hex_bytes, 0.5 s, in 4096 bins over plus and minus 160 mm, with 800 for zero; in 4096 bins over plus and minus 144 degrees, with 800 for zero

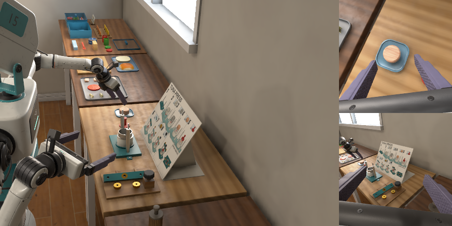R -183 671 1058, 43 23 87, 85 21 -48, 128. L -204 960 1985, 37 85 37, 71 0 -70, 84. Base. Camera 1926, 3 46 89, 100 -6 0

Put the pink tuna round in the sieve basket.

8008008008008008000008A37738768067FB7F652D800800800
